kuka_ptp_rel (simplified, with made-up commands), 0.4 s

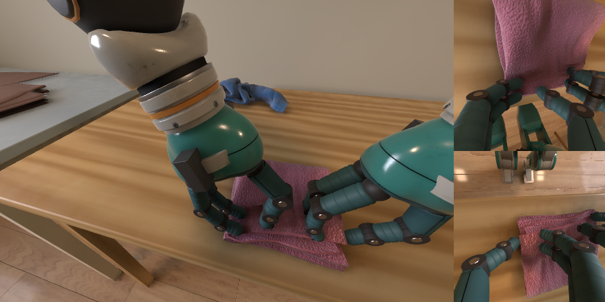R joints 92 57 -99 131 70 -54 8, 313 -88 31, 1 22 -98, 0 98 22, 28, tips 0 -23 146, 12 22 147, -12 22 147. L joints 100 49 -108 130 -116 38 20, 298 18 35, -1 -40 -92, 0 -92 40, 20, tips 0 19 145, 12 -18 146, -12 -18 146. Torso joints 469. Base. Head 14 39. Camera 190 21 229, 75 19 -63, 25 -97 0

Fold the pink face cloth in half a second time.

R: PTP_REL {A1 2.61, A2 -5.86, A3 -0.49, A4 -2.39, A5 2.47, A6 -6.79, A7 3.01}
R: GRIP(28.1)
L: GRIP(22.8)
